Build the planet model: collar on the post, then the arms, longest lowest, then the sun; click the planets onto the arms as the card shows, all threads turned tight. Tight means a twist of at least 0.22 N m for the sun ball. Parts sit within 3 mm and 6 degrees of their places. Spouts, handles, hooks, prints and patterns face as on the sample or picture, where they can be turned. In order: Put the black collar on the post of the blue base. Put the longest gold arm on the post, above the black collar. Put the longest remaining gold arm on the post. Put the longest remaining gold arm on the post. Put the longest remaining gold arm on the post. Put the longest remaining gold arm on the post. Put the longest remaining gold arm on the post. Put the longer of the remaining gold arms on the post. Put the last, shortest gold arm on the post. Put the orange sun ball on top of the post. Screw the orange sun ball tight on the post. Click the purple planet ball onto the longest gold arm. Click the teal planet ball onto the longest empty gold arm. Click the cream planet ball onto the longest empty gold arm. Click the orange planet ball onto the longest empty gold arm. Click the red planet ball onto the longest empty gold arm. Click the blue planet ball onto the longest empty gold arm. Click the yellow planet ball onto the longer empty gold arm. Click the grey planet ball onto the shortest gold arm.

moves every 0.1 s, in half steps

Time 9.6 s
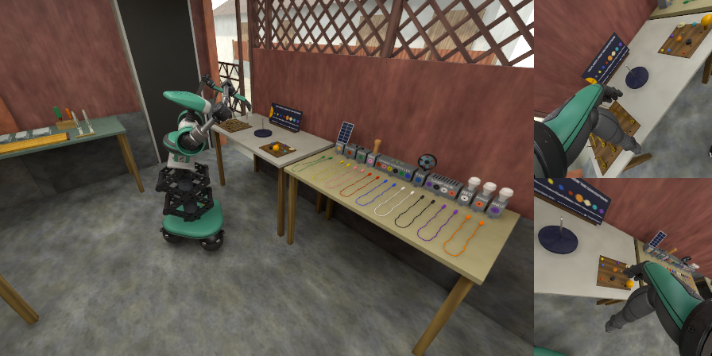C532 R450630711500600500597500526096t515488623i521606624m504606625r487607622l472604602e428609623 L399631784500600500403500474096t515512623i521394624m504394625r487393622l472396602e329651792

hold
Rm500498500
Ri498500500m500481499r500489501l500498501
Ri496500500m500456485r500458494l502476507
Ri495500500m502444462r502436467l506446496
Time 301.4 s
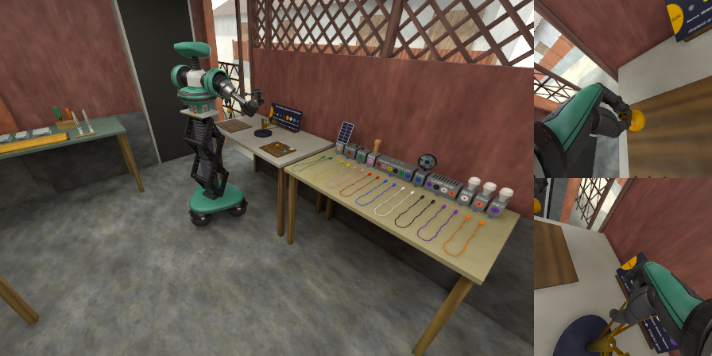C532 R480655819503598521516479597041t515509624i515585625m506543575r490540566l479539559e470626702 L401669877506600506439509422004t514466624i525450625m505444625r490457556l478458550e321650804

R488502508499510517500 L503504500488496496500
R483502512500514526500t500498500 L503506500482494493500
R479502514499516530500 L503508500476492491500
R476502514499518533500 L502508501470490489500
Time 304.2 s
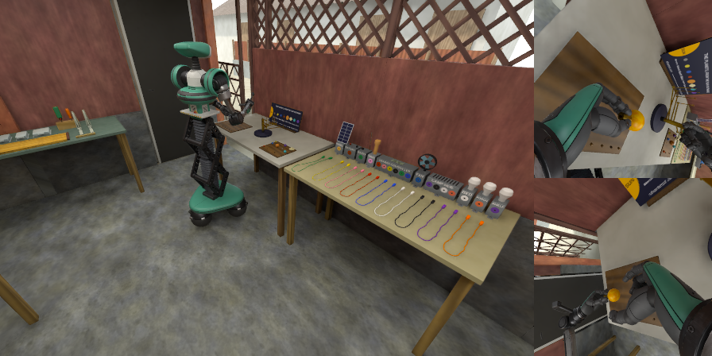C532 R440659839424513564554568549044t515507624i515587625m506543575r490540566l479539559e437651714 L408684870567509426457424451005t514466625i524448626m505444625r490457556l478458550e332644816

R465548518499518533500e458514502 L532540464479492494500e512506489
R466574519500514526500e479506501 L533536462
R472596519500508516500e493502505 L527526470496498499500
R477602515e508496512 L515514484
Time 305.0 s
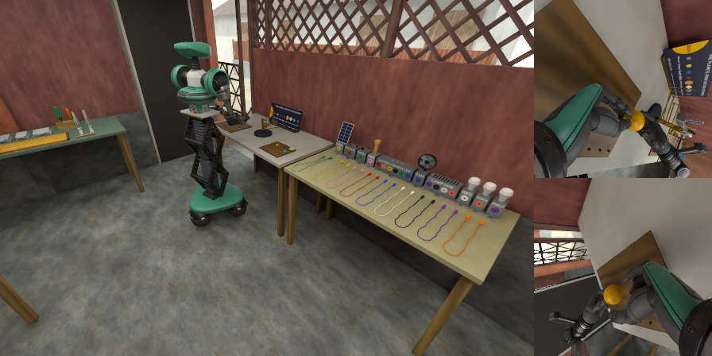C532 R431688846430499571544578545044t515507624i515587625m506543575r490540566l479539559e432652719 L415692862570501428456421457005t514466625i524448626m505444625r490457556l478458550e335645813

hold
hold
hold
Lt502485495m500508496
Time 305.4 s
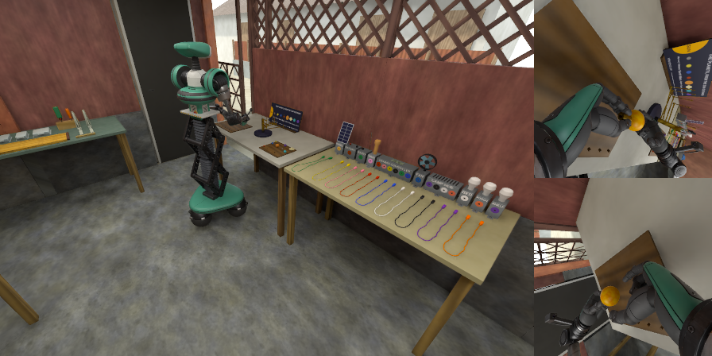C532 R431690846430499571544578544044t515507624i515587625m506543575r490540566l479539559e433652719 L415692862569501428456421457005t514466625i524448626m505444625r490457556l478458550e335645813

hold
hold
R494498511497498497500
R485498521494496495500e514494521
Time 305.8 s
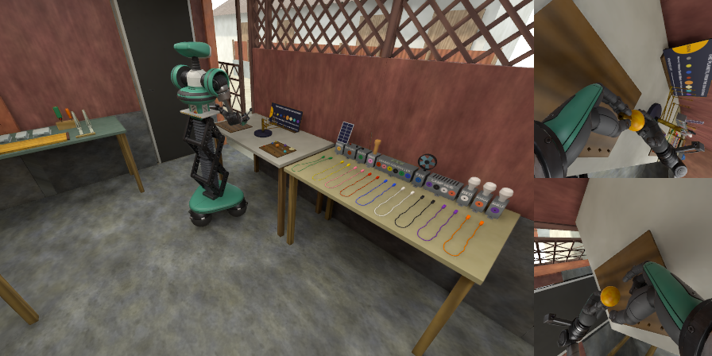C532 R431690846430500571545578544044t515507624i515587625m506543575r490540566l479539559e433651720 L415692862569501428456421457005t514466625i524448626m505444625r490457556l478458550e335645813

R481498526494494495500e523490526
R481502523494494495500e518490525
R480502522e512492523
R478502521e512492520
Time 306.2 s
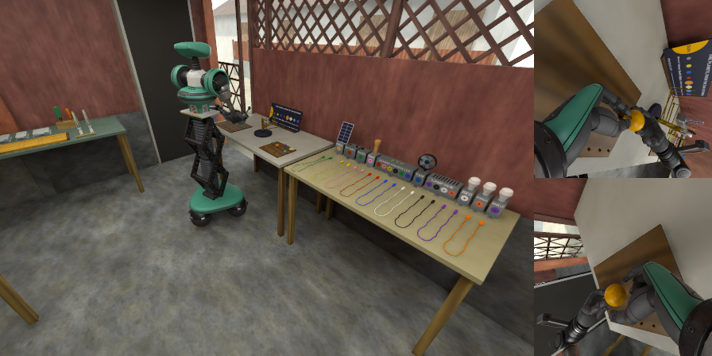C532 R426690852427505568546578543044t515507624i515587625m506543575r490540566l479539559e437650725 L415692862569501428456421457005t514466625i524448626m505444625r490457556l478458550e335645813

R480502518498500499500e506494518
R483500515
hold
R496500502
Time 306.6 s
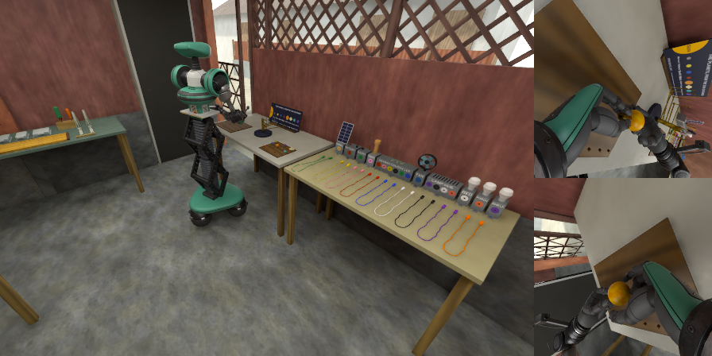C532 R423691854427506568546578542044t515507624i515587625m506543575r490540566l479539559e437649728 L415692862569501428456421457005t514466625i524448626m505444625r490457556l478458550e335645813

hold
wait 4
R502500501t500506500i500494500
Rt500511500i500488500
R502500501t500512500i500487500
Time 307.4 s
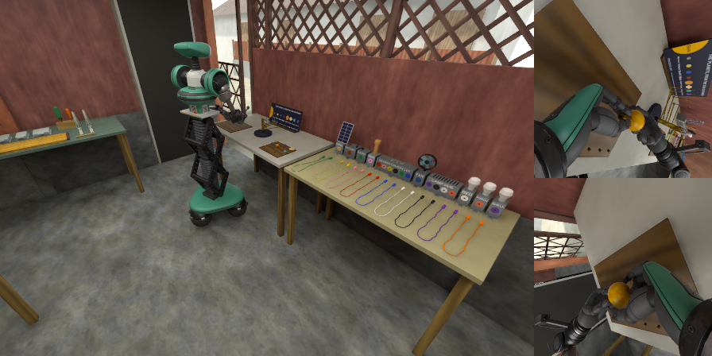C532 R423691855427506568546578542033t515514624i515579625m506543575r490540566l479539559e437649728 L415692862569501428456421457005t514466625i524448626m505444625r490457556l478458550e335645813

Rt500510500i500488500
Rt500505500i501500500
Rt500501500i501496500m500500499r500500499
Rt501505499i501492499m500500497r500500497l500501498
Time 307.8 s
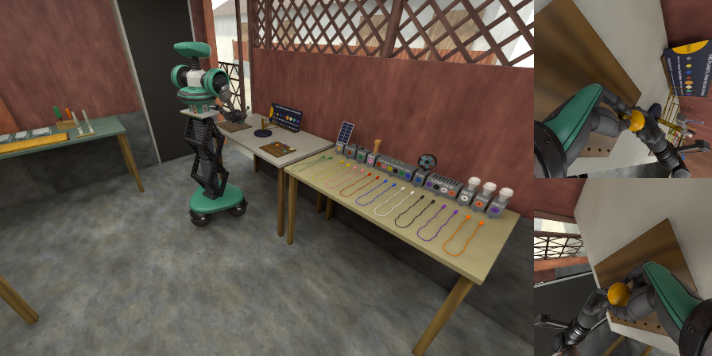C532 R424691855427506568546578542029t515517625i515577626m506543574r490540566l479539559e437649728 L415692862569501428456421457005t513466625i524449626m506444625r490457556l478458550e335645813

Rt501508499i501488498l501500497
Rm500500497r500500497
Rt501512498i501487498m500500497r500500497l501500498
Rm500500497r500500497l500500498
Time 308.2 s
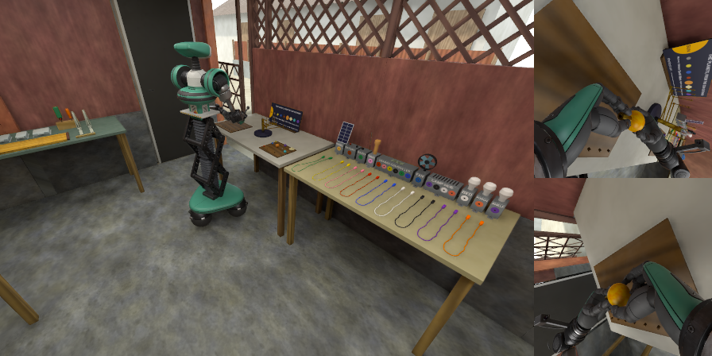C532 R424691855427506568546578542027t515517624i515575625m506543570r490540562l480539556e437649728 L415691862569501428456421457005t513466625i524449626m506444625r490457556l478458550e335645813

Rm500500497r500500497l500500498
Rm500500497r500500497l500500498
hold
Rm500500497r500501497l500501498 Lt502488497i498506498m500506497
Lt501496499i499502499m500502499
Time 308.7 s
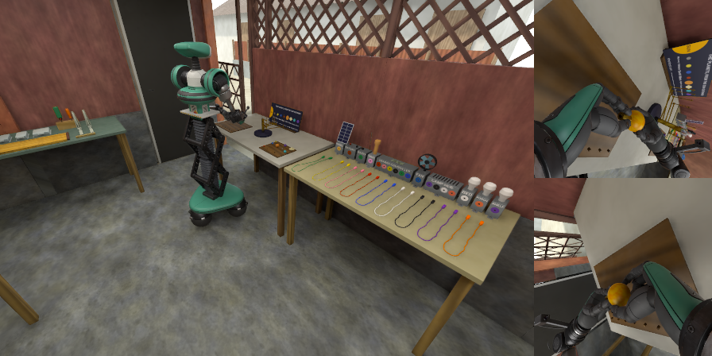C532 R424691855427506568546578542027t515517624i515575625m506543566r490540559l479539553e437649728 L415692862569501428456421457005t513466625i524448626m506444625r490457556l478458550e335645813

Lt500501500i500499500m500499500
Rm500501498r499501499l500501499 Lt500501500i500499500m500499500
Lt500502500i500498500m500498500
Lt500502500i500498500m500497500
Rm500501499r500501499l500501499 Lt501505500i500493500m500494500r500501501l500501501
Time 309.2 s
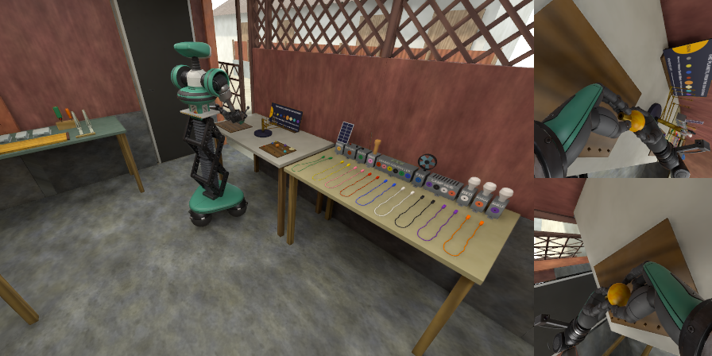C532 R424691855427506568546578542028t515517624i515575625m506544563r490542557l478541552e437649728 L415692862569501428456421457011t513469625i524446626m505441625r490457556l478458550e335645813

Lt501509499i499483499m500489500r500501502l501503503
Lt501507499i500486499r500502506l500501504
Lt501503500m501494500r500501504l501501506
Li500498500r500503504l501501505
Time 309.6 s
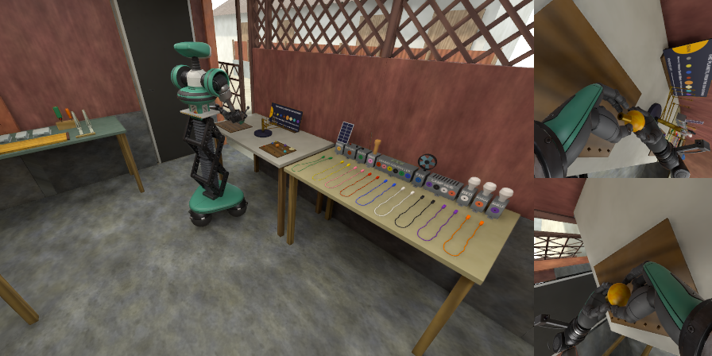C532 R424691855427506568546578542028t515517624i515575625m506545563r490542556l478542551e437649728 L415692862569501428456421457031t514476624i524431625m506431625r490459560l478460555e335645813

Lr500502504l500500503
Ll500500502
Ll500500502
Lr500499502
hold
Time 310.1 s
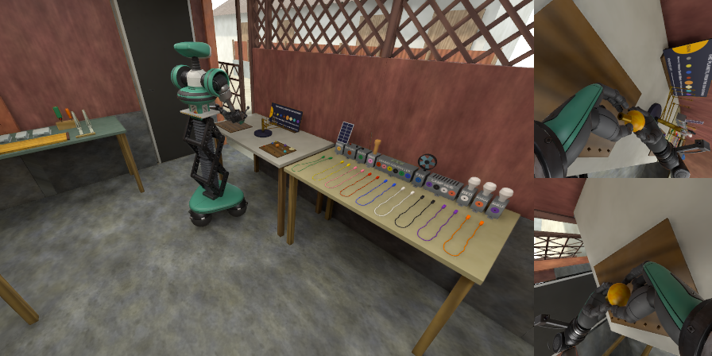C532 R424691855427506568546578542028t515517624i515575625m506545563r490542556l478542551e437649728 L415692862569501428456421457030t515476625i524431625m506430625r491460565l478461559e335645813

hold
hold
L499500502
L492500506
L485498516
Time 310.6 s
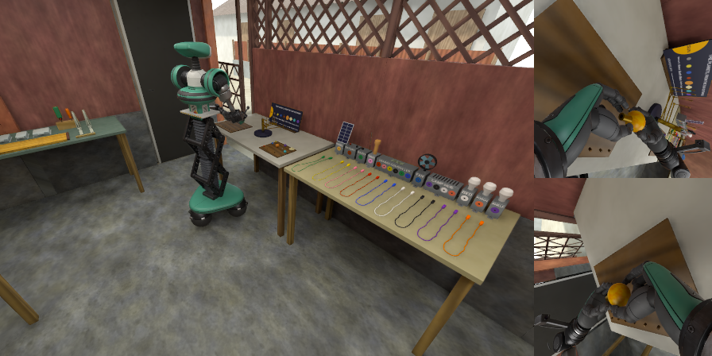C532 R424691855427506568546578542028t515517624i515575625m506545563r490542556l478542551e437649728 L414692863570501428456421457030t515476625i524431625m506430625r491460566l478461559e334645814

L475498524
L472498529
L472500529
L473498527
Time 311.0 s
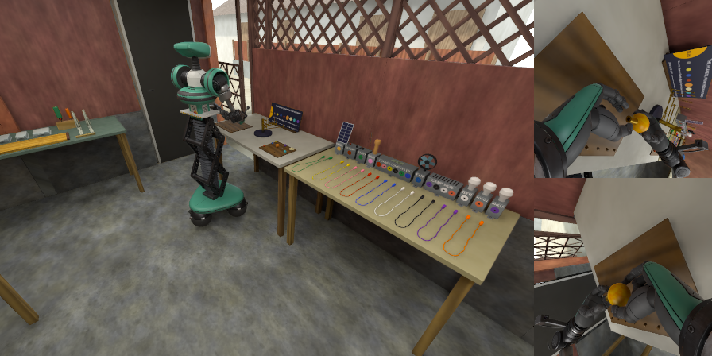C532 R423691855427506568546578542028t515517624i515575625m506545563r490542556l478542551e437649728 L408692869569500428456421457030t515476625i524431625m506430625r491460566l478461559e334642819

L482498516
hold
L500500500
hold
hold
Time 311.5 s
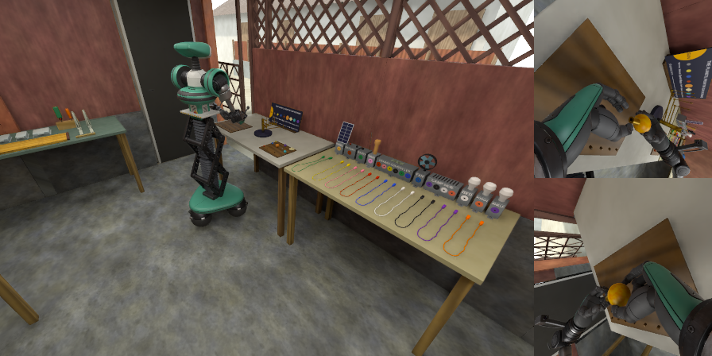C532 R424691855427506568546578542028t515517624i515575625m506545563r490542556l478542551e437649728 L407691870569500428456421457030t515476625i524431625m506430625r491460566l478461559e333641821

hold
hold
R503496497504496495500 L499494502506502502500
R507490495505490491500 L496490505515504504500
R511484493507484485500 L493486505521504506500
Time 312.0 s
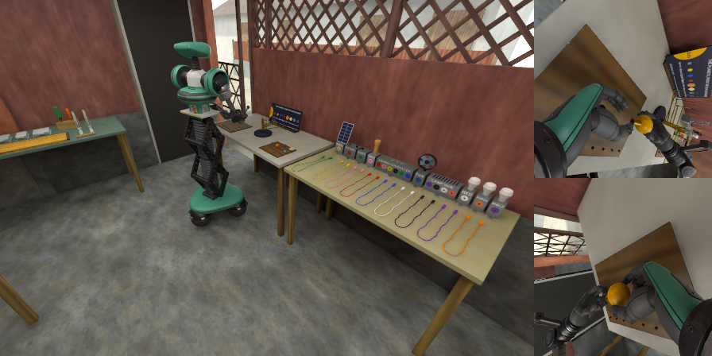C532 R424690854425508565547575546028t515517624i515575625m506545563r490542556l478542551e438648728 L406690871568507427457423453030t515476625i524431625m506430625r491460566l478461559e332642820

R512478492508480481500 L493486505522504508500
R513476490510476478500 L495486506521504509500
R516474490512472476500 L495486506521504509500
R516472490510472475500 L493486505522504508500
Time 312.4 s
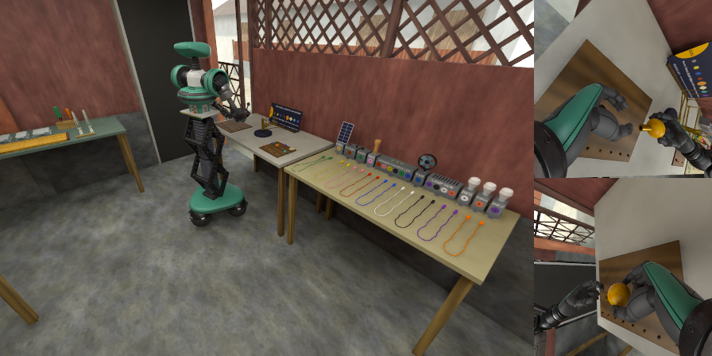C532 R426686852417515554550565558028t515517624i515575625m506545563r490542556l478542551e443646728 L405689872566520427460428443030t515476625i524431625m506430625r491460566l478461559e329644817

R514472489510472475500 L496486505522506508500
R514472489512472476500 L495486506522506508500
R514474489512472476500 L495486506522504508500
R516472490513474474500 L493486505521504509500
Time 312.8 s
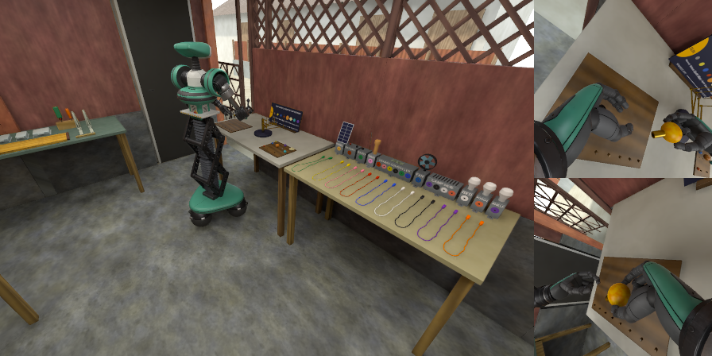C532 R429681849412527539547551572028t515517624i515575625m506545563r490542556l478542551e449643728 L404687874562536430462436434030t515476625i524431625m506430625r491460566l478461559e326645816

R514472489511474473500 L495486503521504509500
R513472490510472475500 L495486503521504506500
R514474489510472475500 L495486503521504506500
R514472489512472476500 L493488505521504509500
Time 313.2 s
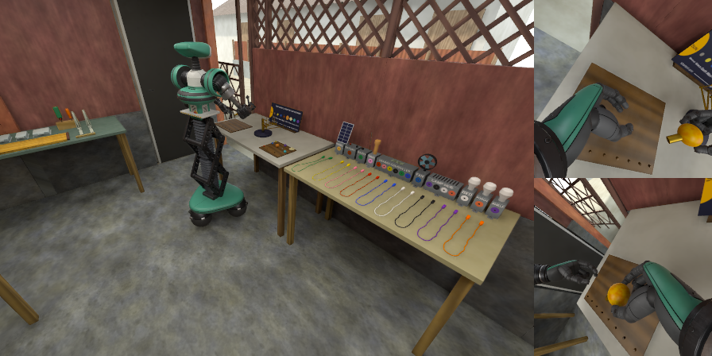C532 R433675846413543523539534585028t515517624i515575625m506545563r490542556l478542551e454640729 L402684875557551435464445425030t515476625i524431625m506430625r491460566l478461559e322646814

R512472489512472476500 L495486506522506508500
R512472489510472475500 L496486505522506508500
R512472489510474475500 L496488502522504508500
R512472489512474476500 L500488497521504509500
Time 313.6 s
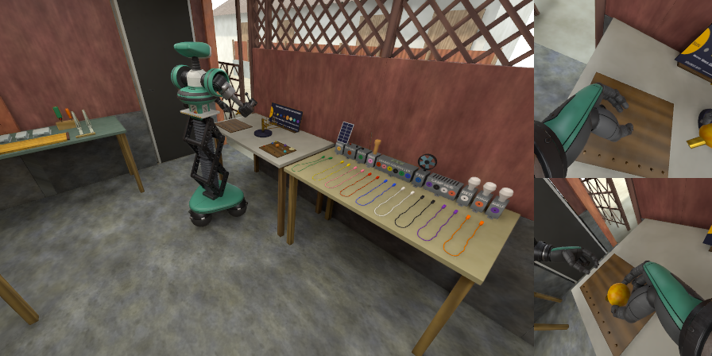C532 R435670843419557510527521594028t515517624i515575625m506545563r490542556l478542551e458636730 L401682876551564443464456418030t515476625i524431625m506430625r491460566l478461559e319646813

R513472487512472476500 L506490489521504509500t500496500i500503500m500503500
R514472486510472475500 L518492478522504508500t500490500i500509500m500508500
R517472485510472475500 L526496467521504506500t500493500i500507500m500507500
R521474481510474475500 L534498455521506506500t501493498i500503499m500503499
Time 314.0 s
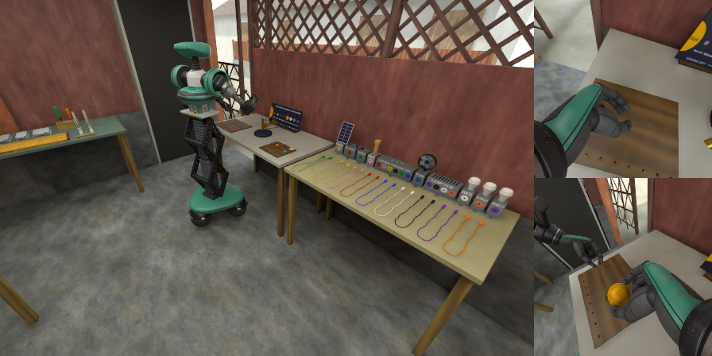C532 R439665840429571500510510599028t515517624i515575625m506545563r490542556l478542551e462633731 L404681872546575452464466413016t515468625i524438626m506437625r491460566l478461559e318648810

R526474477513474474500 L540500448521504509500t500498500i500502500m500502500
R531476471513472474500 L544500443521504509500t500496500i500505500m500505500
R538476469510472475500 L547500443522504508500t500498500i500504500m500504500
R543476466510472475500 L545502441521506506500i500502500m500501500
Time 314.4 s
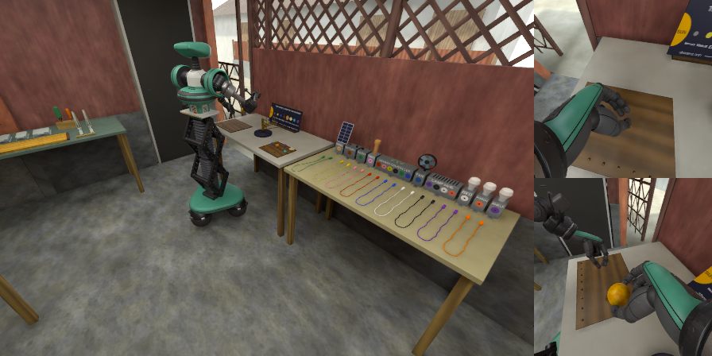C532 R446660834444583495492501600028t515517624i515575625m506545563r490542556l478542551e466629729 L413682861539584464463478410008t515464624i524442625m506441625r491460566l478461559e318650804

R547478461510472475500 L545502441521506506500t501491497i499504498m500504498r499500499l501500499
R548478459512472476500 L545502441522504508500t500499500i500501500m500502500r500500501l501500500
R550478458512472476500 L545504441521504509500t500497499i500502499m500503499r499500500
R550478458509474476500 L545502441521504509500t501492497i499504499m499504498r500499498l500500498e517504485
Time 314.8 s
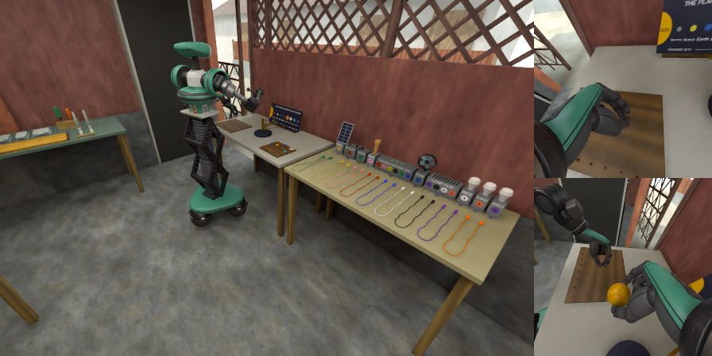C532 R456657826459591493475496597028t515517624i515575625m506545563r490542556l478542551e471625724 L421683851534590474461489409003t516461623i523443625m506443625r490460566l479461559e322652798

R551478456510474475500 L544502443519504508500t499503501i500499501m500499501r500499500l500500501e509500502
R550480458510472475500 L540502448521504506500t500499500i500501500m500501500l500500499e509498505
R550480458510472475500 L534504455516504505500t500494498i500503499m500503499r500500498l500500498e512500504
R550478458510472475500 L520502472510502503500t500504502i501499501m500499501r500500501l500500501e510500503
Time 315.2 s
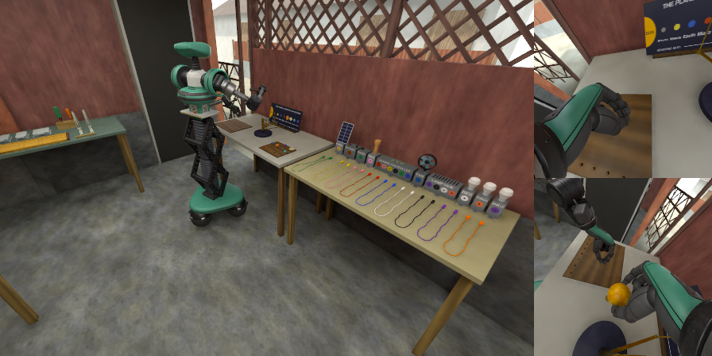C532 R468652816480598495454496589028t515517624i515575625m506545563r490542556l478542551e474620719 L430683840528595487459500409000t516456622i523446624m506446623r490459564l479461558e324652798

R548480457510474475500 Lt499506502i501497501
R546482460510474478500 L501498498l500500502
R540484463508478481500 Li500499500
R531486471505482484500 L500500500t500501500
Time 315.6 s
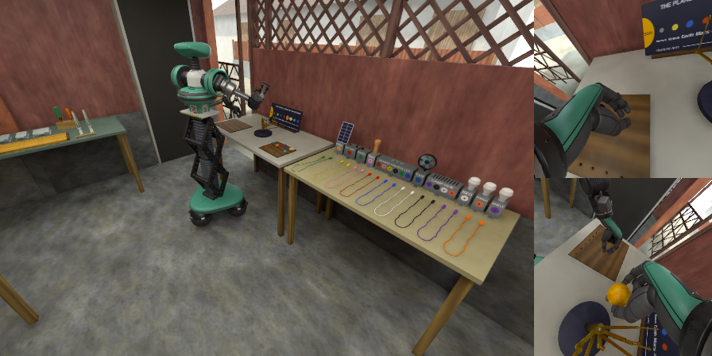C532 R477649809495600499440498580028t515517624i515575625m506545563r490542556l478542551e477616712 L430683839528595488459501409006t515464624i524443625m506443625r490459566l478461560e325652799

R524492481503488490500
R512496492502494494500
hold
hold
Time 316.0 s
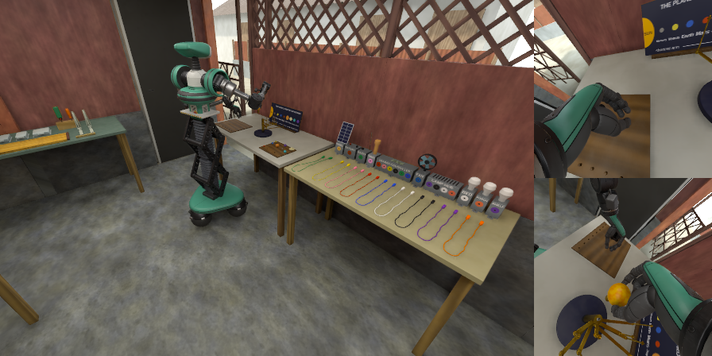C532 R480648807501600501436500577028t515517624i515575625m506545563r490542556l478542551e478615710 L430683840528595488459501409006t515464624i524443625m506443625r490459566l478461560e325652799

L512492489498500499500
L527490476498500496500e515496510
L548506459497500495500e521490525
R501498498 L563528448496498492500e528486533
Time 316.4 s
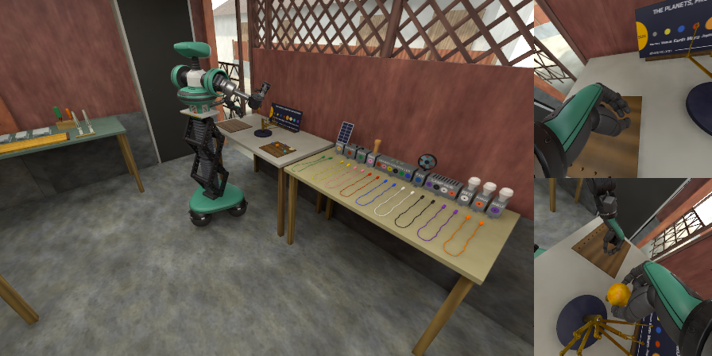C532 R480648807501600501436500577028t515517624i515575625m506545563r490542556l478542551e478615710 L438684834531594487459500409006t515464624i524443625m506443625r490459566l478461560e327651801

L572540440493498489500e539486532
L573542438493498489500e547490515
L575542437493498489500e555498486
L576542435494498488500e560500464
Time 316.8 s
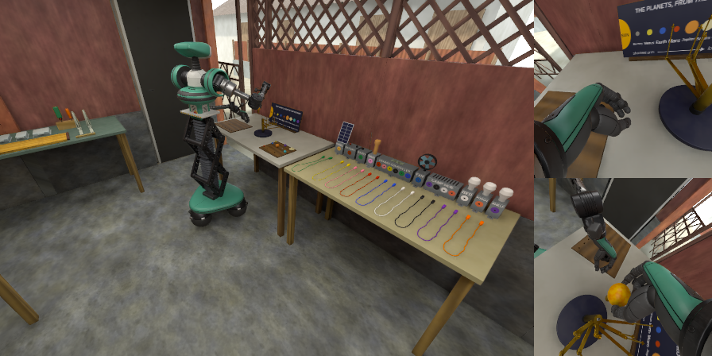C532 R480648807501600501436500577028t515517624i515575625m506545563r490542556l478542551e478615710 L452691823537591484460500408006t515464624i524443625m506443625r490459566l478461560e337650803

L576542435494498488500e561498457
L576540435496498489500e565490468
L569538440496498489500e565482486
L561534447495498491500e562476496
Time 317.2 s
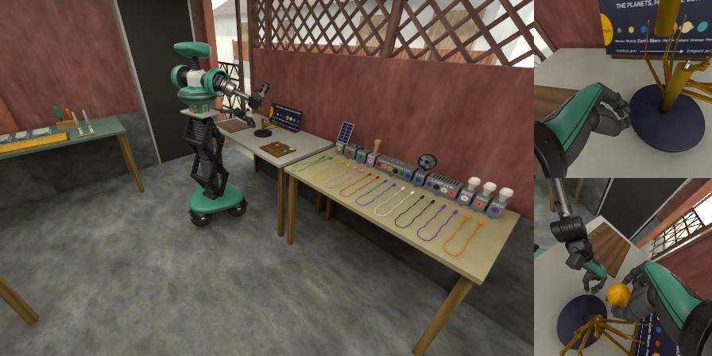C532 R480648807501600501436500577028t515517624i515575625m506545563r490542556l478542551e478615710 L467700809544588481462500408006t515464624i524443625m506443625r490459566l478461560e350648797

L547526461e551476500
L533518472498500496500e540480502
L516510487e519490502
Le506496502
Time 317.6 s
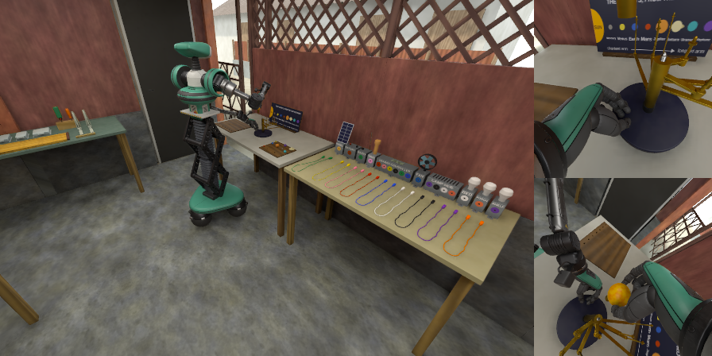C532 R480648807501600501436500577028t515517624i515575625m506545563r490542556l478542551e478615710 L475704803547586480462500408006t515464624i524443625m506443625r490459566l478461560e359644797

L500500500498500499500
hold
hold
hold
L500510500
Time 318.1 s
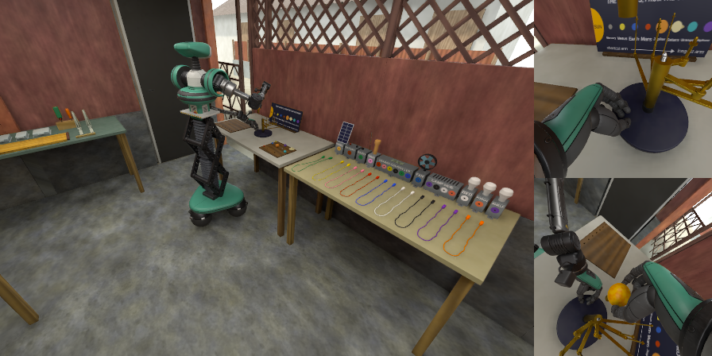C532 R480648807501600501436500577028t515517624i515575625m506545563r490542556l478542551e478615710 L475704803548585480462499408006t515464624i524443625m506443625r490459566l478461560e359644798

L498520499
L497528497
L494532492
Lm500498502
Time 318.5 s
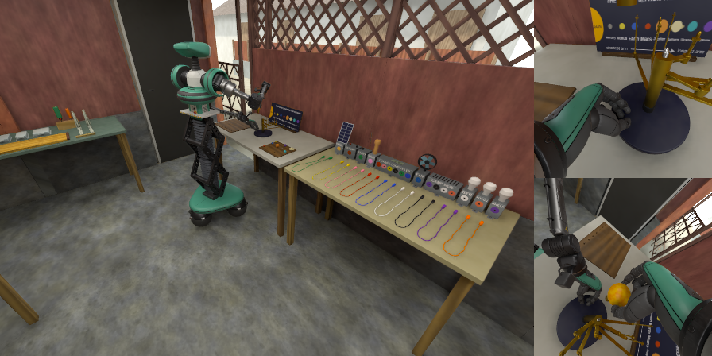C532 R480648807501600501436500577028t515517624i515575625m506545563r490542556l478542551e478615710 L475706803549585480462501408005t515464624i524443625m506444623r490459566l478461560e360643796

L494526492m500498503
hold
Lm499498504
L492524494
Lm499498505
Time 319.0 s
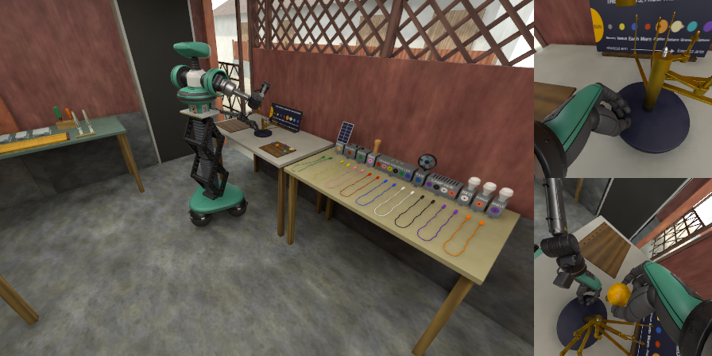C532 R480648807501600501436500577028t515517624i515575625m506545563r490542556l478542551e478615710 L475705803549585481462501408006t515464624i524443625m506443623r490459566l478461560e359644796

hold
hold
L495526496m499498504
L496524499
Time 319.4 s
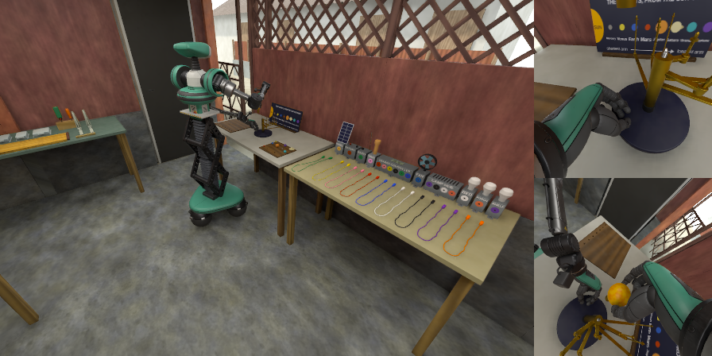C532 R480648807501600501436500577028t515517624i515575625m506545563r490542556l478542551e478615710 L475705803549585481462501408006t515464624i524443625m506443624r490459566l478461560e359644797

Lm500497504
L494524498
Lm500495504
hold
Lm500494505
hold
Lm500493505
L496524499
Lm499492504
hold
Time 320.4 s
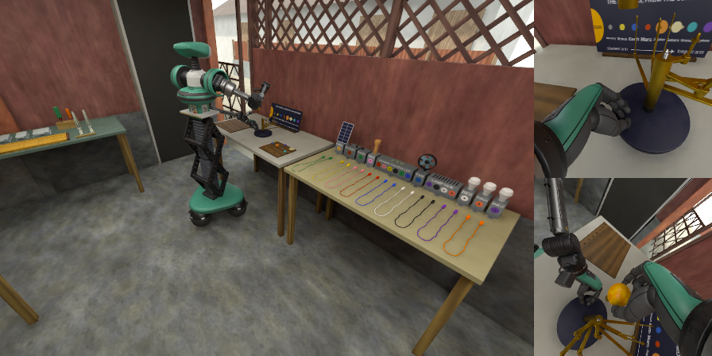C532 R480648806501600501436500577028t515517624i515575625m506545563r490542556l478542551e478615710 L475705803549585480461501408005t515464624i524443625m506445625r490459566l478461560e359644797

L496522499m499491504
hold
Lm500491505
L494522501m500490505
hold
R504502501
R514500499 Lm500489505
R525504495 Lm501489505
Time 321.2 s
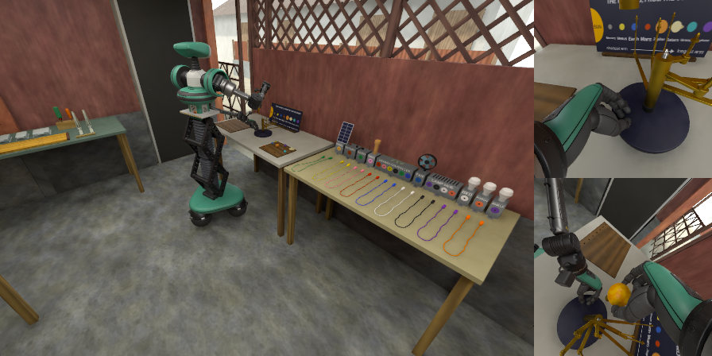C532 R481648806501600501436500577028t515517624i515575625m506545563r490542556l478542551e478615710 L475705803549585480461501408005t515464624i524443625m506444625r490459566l478461560e359644797

R536520491500498503500 L494524501
R540540489e500500497
R538542492 Lm500489505
R531530494 Lm500488506
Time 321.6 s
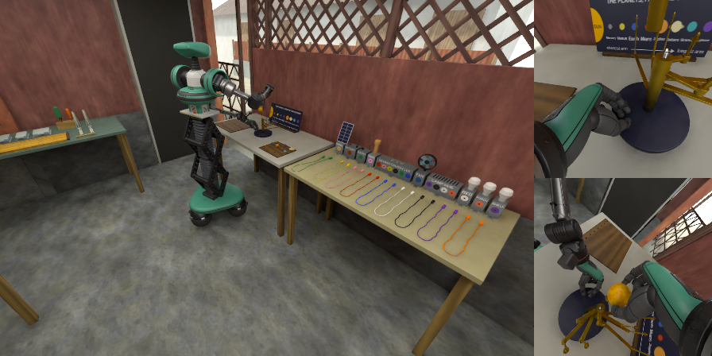C532 R488654804500600501435499576028t515517624i515575625m506545563r490542556l478542551e478615710 L475705803549585480461501408006t515464624i524443625m507444624r490459566l478461560e359644797

R515516497
hold
hold
R503502503
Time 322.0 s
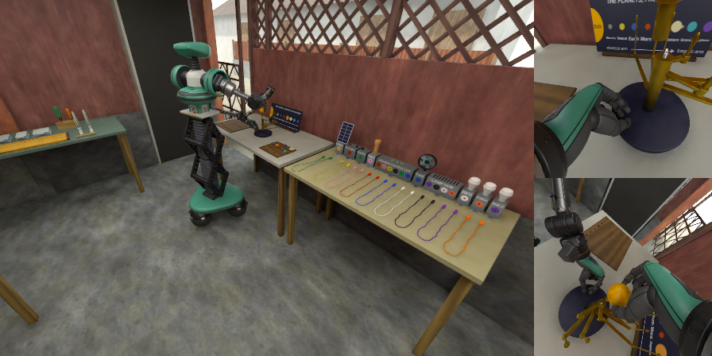C532 R490656804500600501435499576028t515517624i515575625m506545563r490542556l478542551e478615710 L475705803549585480461501408006t515464624i524443625m506443625r490459566l478461560e359644797

Lm500487506
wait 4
R506502502 Lm499486506
hold
Lm499486507
R503502503 Lm500486507
hold
hold
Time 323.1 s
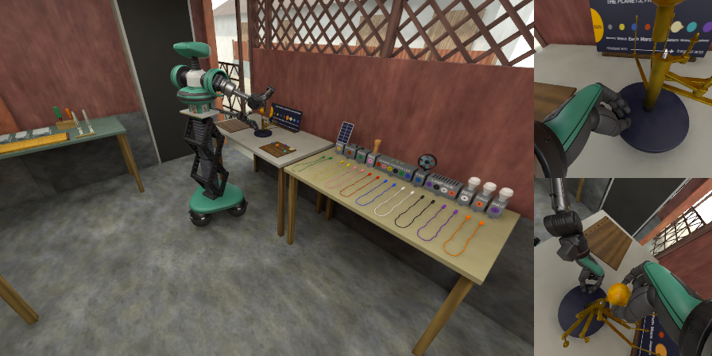C532 R490656804500600501435499576028t515517624i515575625m506545563r490542556l478542551e478615710 L475705803549585480461501408006t515464624i524443625m506443625r490459566l478461560e359644797

R504504498
R507504495
R509506492
R508506491 Lm500485506
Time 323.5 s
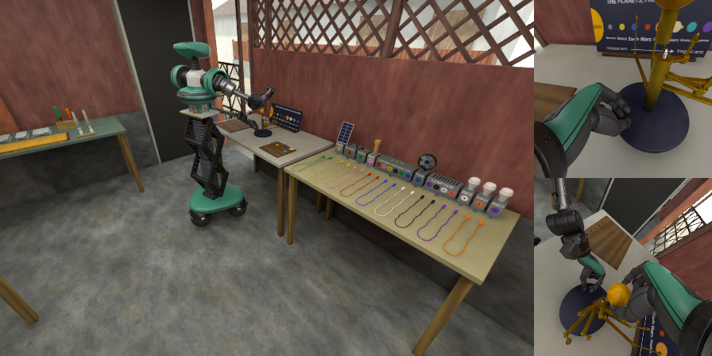C532 R490656803500600502435499576028t515517624i515575625m506545563r490542556l478542551e478615709 L475705803549585480461501408006t515464624i524443625m506443625r490459566l478461560e359644797

R506506492
R505506494 Lm501485506
R505504497
hold
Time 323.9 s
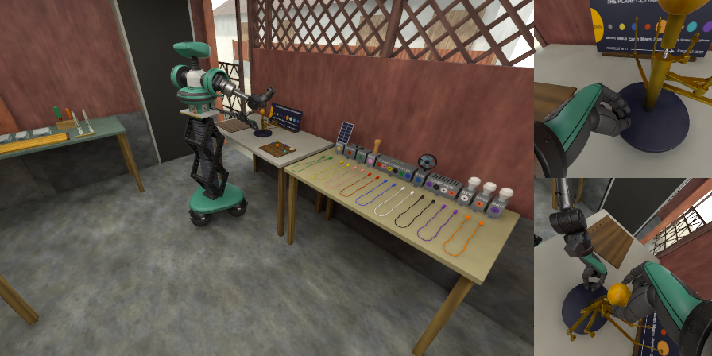C532 R491657801500600502435499576028t515517624i515575625m506545563r490542556l478542551e477615708 L475705803549585480461501408006t515464624i524443625m506443625r490459566l478461560e359644797

hold
hold
Lm500484506
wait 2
R503504503
R503508503
R504512501 Lm500484507
R504512501
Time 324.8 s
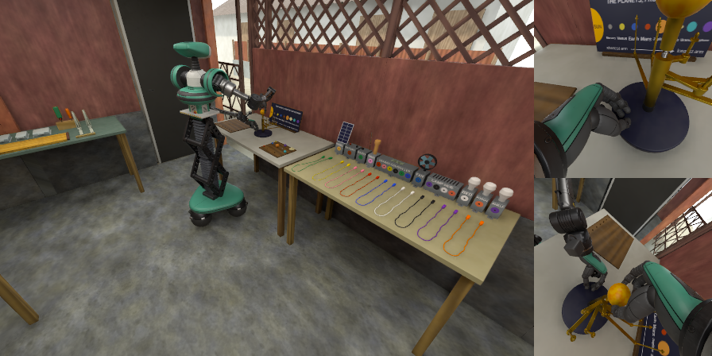C532 R491658801500600502435499576028t515517624i515575625m506545563r490542556l478542551e477616708 L475705803549585480461501408006t515464624i524443625m506443625r490459566l478461560e359644797

R504512501
R503512503
R503510503
hold
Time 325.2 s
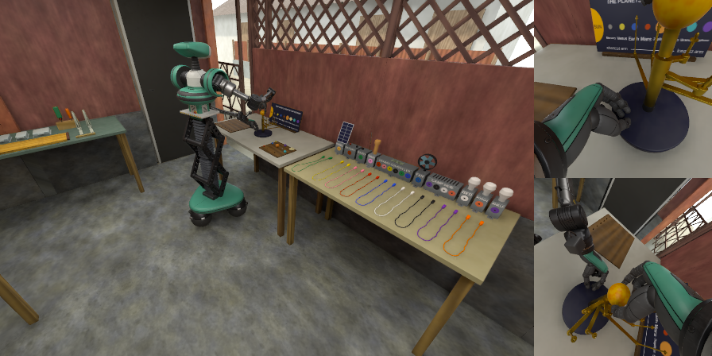C532 R491660801500600501435499576028t516517624i515575625m506545563r490542556l478542551e477616708 L475705803549585480461501408006t515464624i524443625m506443625r490459566l478461560e359644797

Rt499511499r500501500
R506504502
hold
hold
hold
R506506502
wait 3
R506506502500514503500t500514498i502485497
